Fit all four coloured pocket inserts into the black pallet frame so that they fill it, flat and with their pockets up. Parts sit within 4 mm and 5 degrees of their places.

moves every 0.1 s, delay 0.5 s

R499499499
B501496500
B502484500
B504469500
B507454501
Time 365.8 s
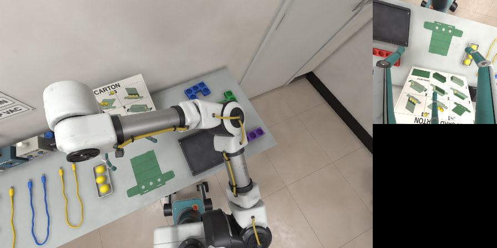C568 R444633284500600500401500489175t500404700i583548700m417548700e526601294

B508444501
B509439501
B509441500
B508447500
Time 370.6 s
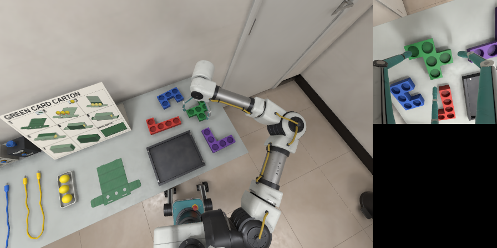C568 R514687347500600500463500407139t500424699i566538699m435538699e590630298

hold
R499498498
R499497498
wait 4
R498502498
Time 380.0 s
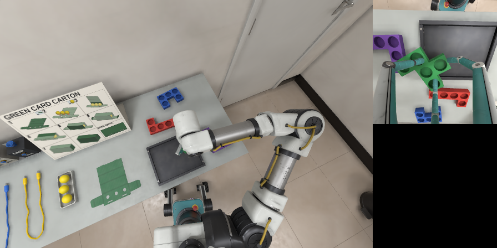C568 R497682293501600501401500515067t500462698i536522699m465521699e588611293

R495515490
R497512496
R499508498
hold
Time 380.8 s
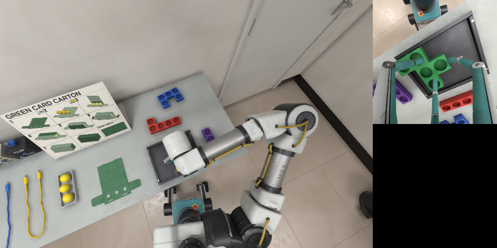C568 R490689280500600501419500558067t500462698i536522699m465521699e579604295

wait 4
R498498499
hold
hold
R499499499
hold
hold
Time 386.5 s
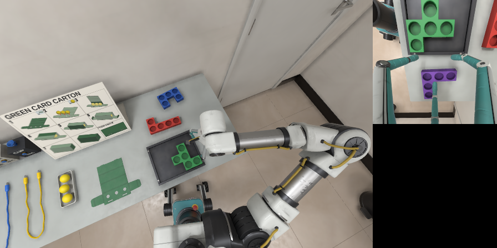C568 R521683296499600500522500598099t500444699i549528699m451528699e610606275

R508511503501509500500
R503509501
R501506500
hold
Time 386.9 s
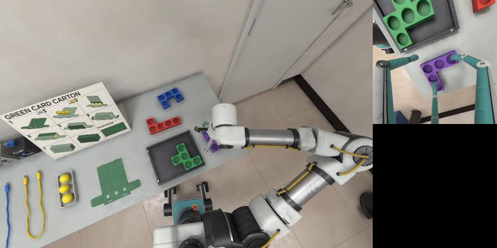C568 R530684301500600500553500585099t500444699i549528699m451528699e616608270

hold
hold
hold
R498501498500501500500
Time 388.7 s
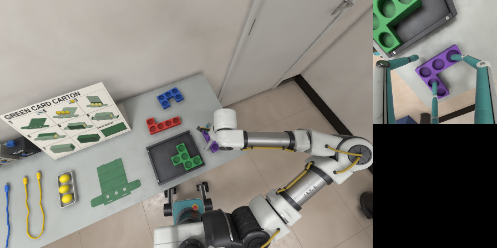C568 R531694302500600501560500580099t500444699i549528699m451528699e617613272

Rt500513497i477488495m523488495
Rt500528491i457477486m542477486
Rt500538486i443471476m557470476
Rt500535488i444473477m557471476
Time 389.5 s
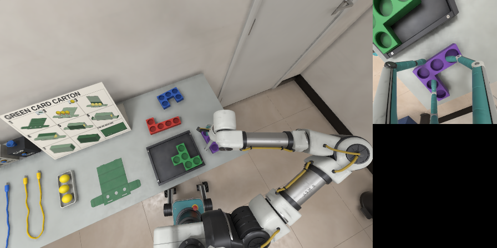C568 R531696302500600501560500580064t500468697i537517699m462518699e617614272

R498467499500497500500
R495463498500489500500i443476477m557470476
R491465498500479499500
R489475498500470499500
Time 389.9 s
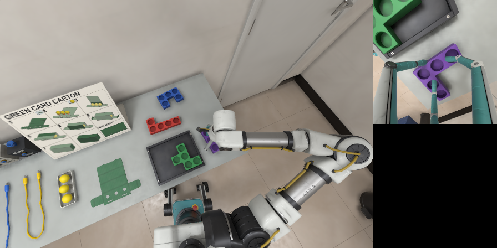C568 R531696302500600501560499580062t500470696i536516699m463519699e617614272

R486484498500464499500
R485492499500460499500i443477476m557471476e491501511
R485496498500459500500e490502511
R484498498500458500500i442478476e491503511
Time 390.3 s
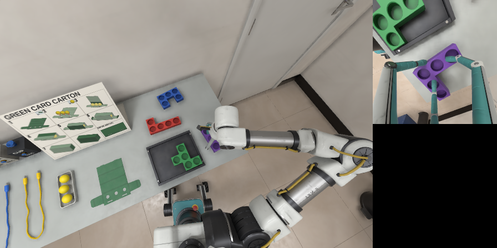C568 R530686302500600501553499585062t500470696i536516699m462519699e616609270

R485499498500458500500e491504511
R485499499500458500500
R485499498500458499500
R484498498500458499500m558473476
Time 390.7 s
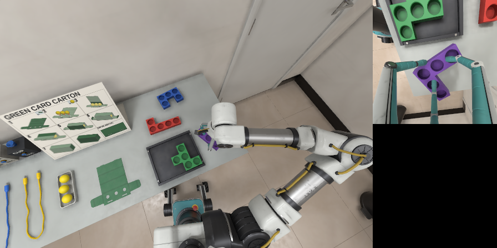C568 R527682302500600501522499598062t500470696i536517699m462519699e614608272

R484498498500458499500
R484498499500458500500e491507512
R485499498500458500500e490505511
R485499498500458500500t500530491i442478476e492506510
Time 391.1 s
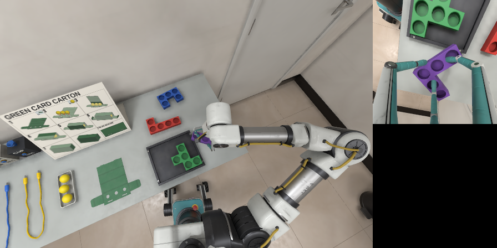C568 R523682302500600501478499598062t500470696i535517699m462519699e611609276

R485499498500458500500e490506511
R484499498500458500500e489507512
R484498499500458500500e489507512
R484498498501458500500e490507511
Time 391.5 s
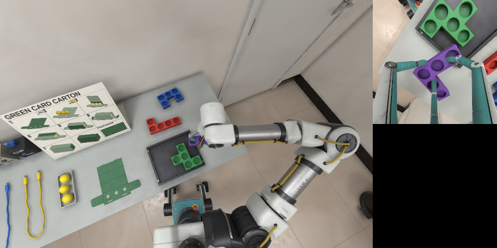C568 R518682301500600500439500579062t500470696i535517699m462519699e607610280

R485499498501458500500t500529491i441478476m559474476
R485499498501458500500
R485499498500458500500
R484498498500458500500
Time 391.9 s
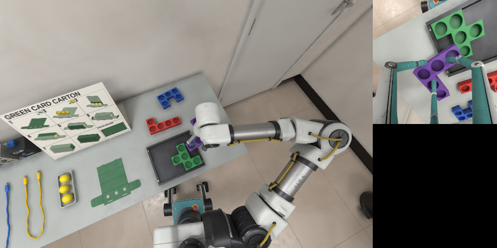C568 R513682301500600500409500540062t500470696i535518699m462519699e603611284

R485498499500458499500t500528492i441479476e488508511
R485498499500458499500e489506510
R485498498501459499500
R485499498500461500500
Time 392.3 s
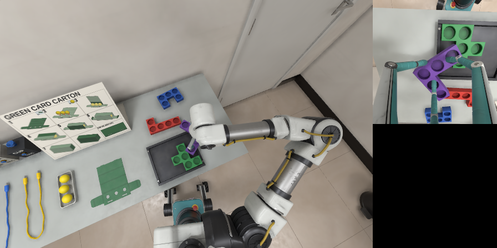C568 R509682301500600501400500498061t500471696i535517699m462519699e599613288

R486500498500464500500
R489502498500470500500t500527493m560474476
R491504498500476500500
R494507499501484500500
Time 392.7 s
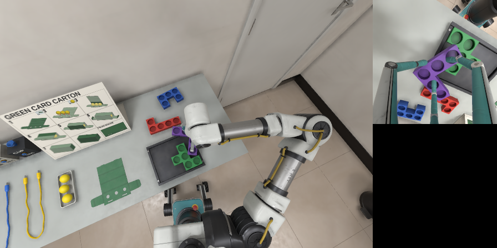C568 R505682301501600500410501455061t500471696i535518699m462519699e595615291

R496509499500490500500
R498508499
R498506499
Rt499526492i440479475m560475475
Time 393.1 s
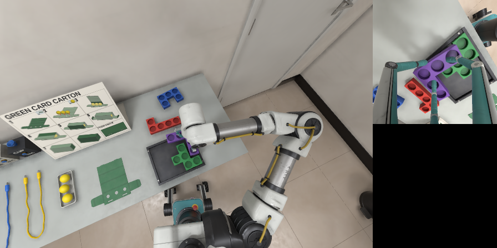C568 R502683301500600500429501430061t500471696i535518699m462519699e592617294

hold
Rt499525493
hold
hold
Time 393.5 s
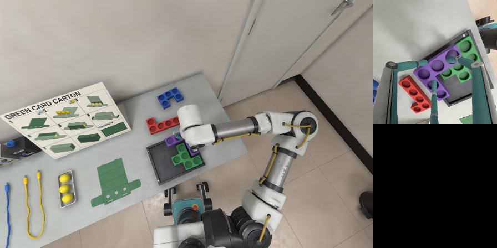C568 R501686301500600500437500422061t500471697i535518699m462519699e591620295

R500499498
R500501496498500501500t499524493i440480475m561476475
R499502495496501501500
R499503496
R499503497
R499504498499500501500e504504499
R499505498e504504499
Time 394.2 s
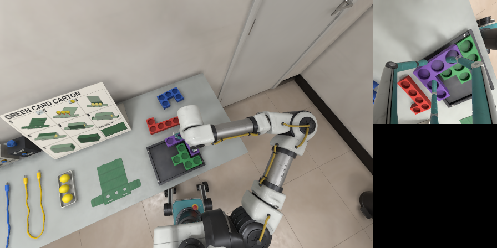C568 R501687301500600500437500422061t500471696i535518699m462519699e591620295

R499506499t499523494e503503499
R499506499
R499506499
R499506498
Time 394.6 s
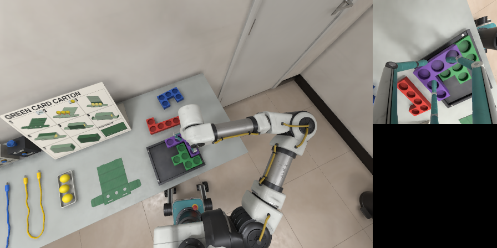C568 R501688300500600497437497423062t500471696i535518699m462519699e592622296

R499506497t499523494m562477475
R499507497
R499507498t499522495i439481475
R499507498
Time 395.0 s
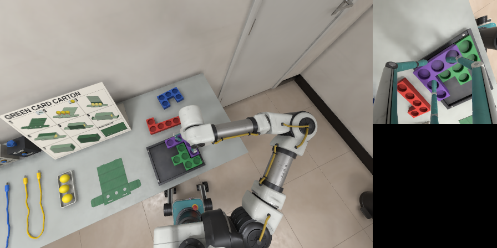C568 R501690299499600496437497422062t500471697i535518699m462519699e592622295

R499506499
hold
R499502499
hold
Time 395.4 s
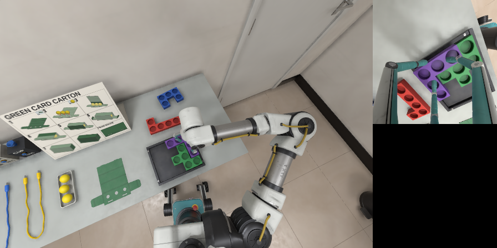C568 R501692299499600497437497422062t500471697i535518699m462520699e592623296

Rt499521495m563478475
hold
hold
Rt499510498i469488492m533487492
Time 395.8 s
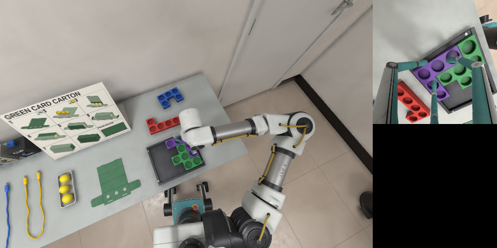C568 R500694299499600496437496423062t500471697i535519699m461520699e592624296

Rt500500499i500500501m500500501
Rt500499500i501501500m499500500
R500499499t500499500i501501500m499501500
R499499499t500498500i501501499
Rt500498500i501501500m499501500
Rt500486501i506505500m494505500
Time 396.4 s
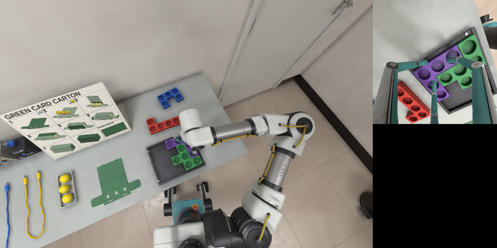C568 R500694299499600497437497423064t500470697i536519699m460520699e592625296

Rt500480502i511507501m488510500
Rt500482502i510507500m490508500
Rt500490501i505503500m497503500
Ri501501500m502499500
Rm504498500
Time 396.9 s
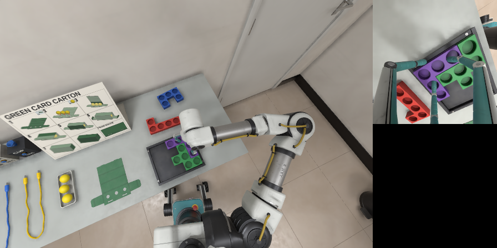C568 R500694299499600497437496422075t500463697i540522699m456523699e592625296

R499496499
R499492499
R499484501500501500500t500503500i496498500m504498500
R497475505500502500500t500511499i487493499m513493499
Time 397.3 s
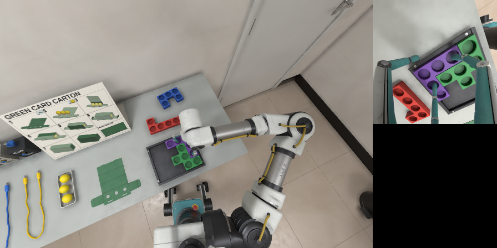C568 R500694299499600496437496422101t500445699i549528699m448530699e592625296

R492470515500506500500t500502500i499499500m502499500
R486471530500511499500i502501500m498501500
R481476544501515499500e478489507
R476484555501519499500t500499500e472492510
R474491561502521499500e469494511
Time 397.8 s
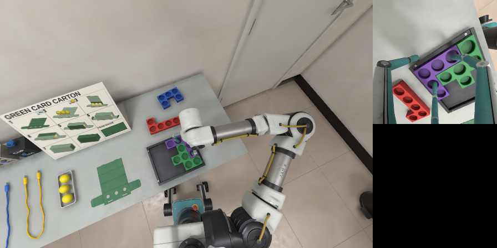C568 R500693299499600496437496422097t500445699i548528699m452528699e592624296

R473496564502522500500
R473498565502522500500
R473499565502522500500
R473499566502522499500e455502512
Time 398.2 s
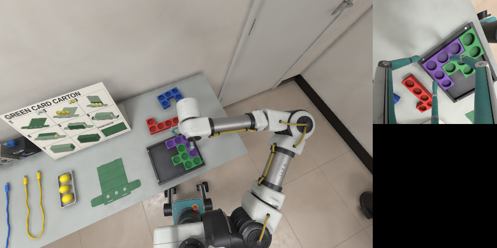C568 R497684308499600497429497430092t500447699i545526699m455526699e586619297

R472499565502523499500e451502511
R472498566502523499500e447502509
R472498565502523499500e441504508
R474499563502522499500e438506506
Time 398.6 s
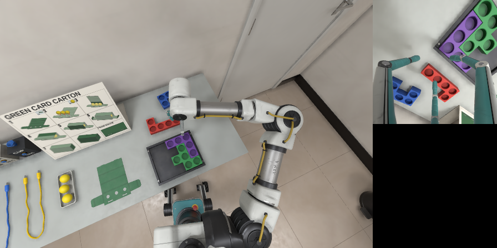C568 R490683325499600497416498445092t500447699i545526699m455526699e578619300

R475500559502520499500e437508502
R479503550502517500500
R483506540502514500500
R488509529502510500500
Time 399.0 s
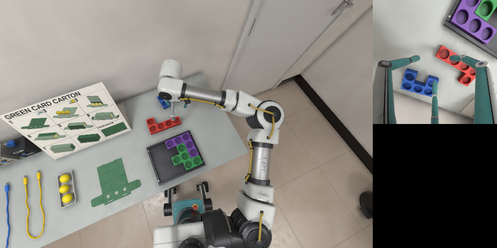C568 R482683345499600498406499466092t500447699i545526699m455526699e563619304

R492510518502507500500
R495510509
R498507504
R499504500
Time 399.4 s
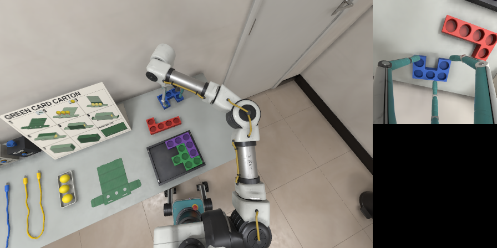C568 R474683366500600499401500489092t500447699i545526699m455526699e541621305

R499502499
hold
hold
hold
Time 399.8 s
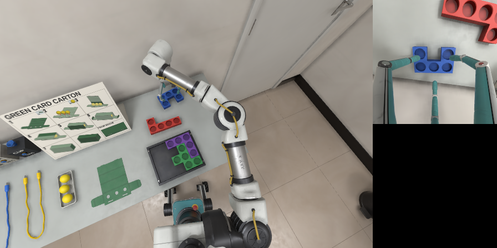C568 R472687372500600500400500497092t500447699i545526699m455526699e536624305

hold
hold
hold
R500498498
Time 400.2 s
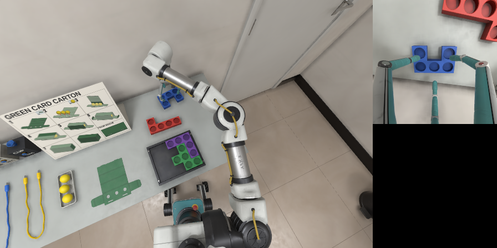C568 R472688372500600500400500497092t500447699i545526699m455526699e536624305

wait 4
R501504498
R502509498
R502514498
R501516499
R500516499
R499515499
R499512499
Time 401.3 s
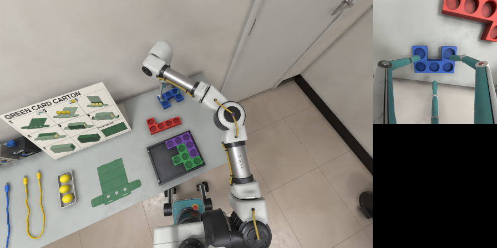C568 R472688372500600501400500497092t500447699i545526699m455526699e537625305

R499509498t500503500i497499500m503498500
Rt500509500i493496500m507496500
R500503498t500512500i489494500m511494500
Rt500512500i490494500m510494500
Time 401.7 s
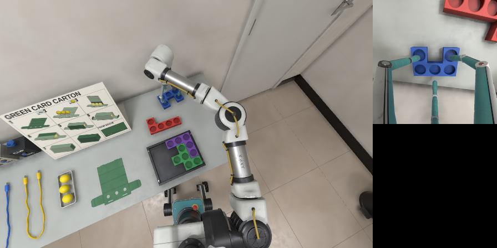C568 R472692372500600500400500497092t500447699i545526699m455526699e538627306

Rt500504500
Rt500520496i475485494m526484494
Rt500537489i455473483m547473483
Rt500545485i445468476m556467475
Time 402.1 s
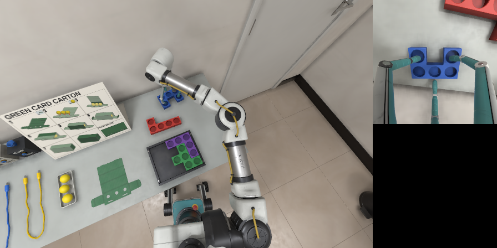C568 R472696372500600501400500497084t500452699i542524699m458524699e538629306

hold
R499494498i446467476
R499487498t500542487e492493498
R499476497
R499465493500498499500
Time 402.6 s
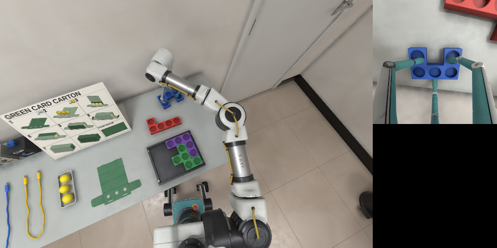C568 R472696372500600501400500497068t500461699i535521699m464521699e539629307

R501462477500491499500
R502465458500483499500e529480497
R504476439500475500500e545483499
R506485428500470500500e551487498
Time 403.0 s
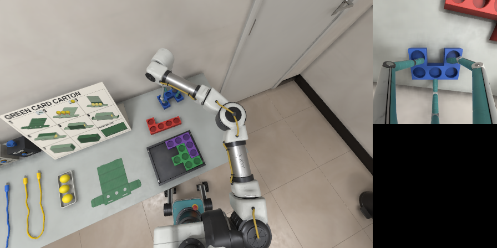C568 R472696372500600500400500497068t500462698i535521699m464522699e539628306

R506493422500468500500e548491497
R506497419499467499500e543495496
R505498418499466499500e537498496
R505499417499466499500e531499496
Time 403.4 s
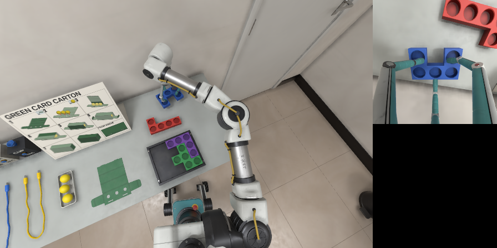C568 R473686367500600500400500491067t500462698i535521699m464522699e541623305

R505500418499466499500e528500496
R505499418499466500500e522499496
R505499418499466500500e518498496
R505500418499466499500t500541487i445468475m555465475
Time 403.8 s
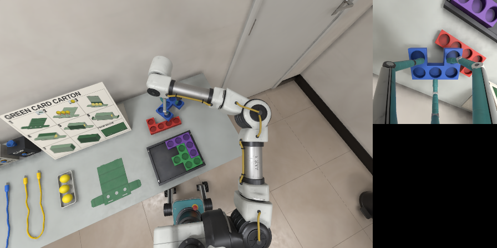C568 R474682343500600502410501456067t500462698i535521699m464522699e559618304

R506500418499466499500
R505500419499466499500
R505500424499468499500e499499500
R505500430499471499500e496497500
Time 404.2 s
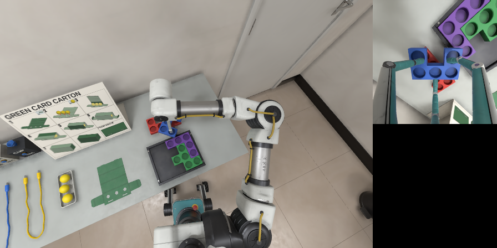C568 R476683319500600502431501428067t500462698i535521699m464522699e567617303

R504502441499476499500e496498501
R503504453499480499500e495501502
R502507468499487500500e498504502
R501509480499492500500
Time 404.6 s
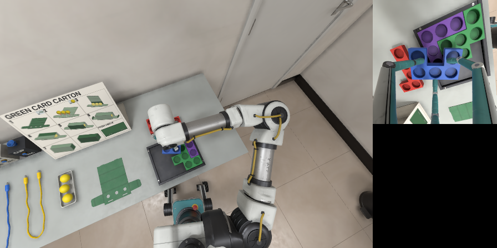C568 R477683298500600502457502410067t500462698i534522699m464522699e568616302

R500508490m556466475
R499506495
hold
hold
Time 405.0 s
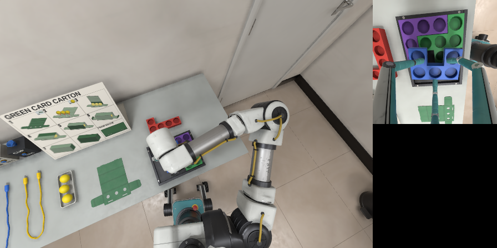C568 R479683278500600502483502401067t500462698i534522699m464522699e566615302

hold
hold
hold
hold
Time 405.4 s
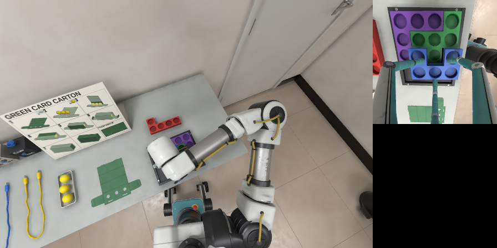C568 R479686274500600501490501401067t500462698i534522699m464522699e565616303

R499499500
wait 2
R498500500499499500500i446467476m557467475
R497500501499498501500
R496501501498498501500
R497502501
R498503500
